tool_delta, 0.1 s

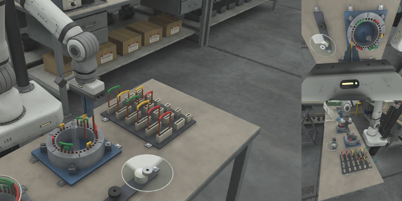R -179 611 882, 0 100 0, -79 0 62, 4. Camera 1675, 2 54 84, 100 -3 0

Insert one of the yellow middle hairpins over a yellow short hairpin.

R509502515500500506496
